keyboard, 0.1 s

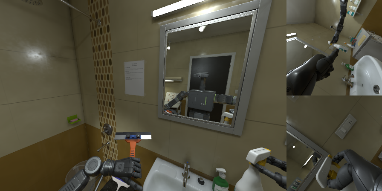R 446 314 299, -29 0 96, 96 0 29, 56, tips 13 9 124, 23 79 126, 5 81 126, -10 43 56, -22 42 51. L -14 475 376, 69 66 30, -72 62 31, 0, tips 69 -93 79, 22 -43 72, 5 -38 68, -11 -38 68, -29 -47 77. Base. Head 18 11. Camera 1543, 0 20 98, 100 0 0

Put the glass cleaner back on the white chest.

R> x15 B -4 -6 3.4
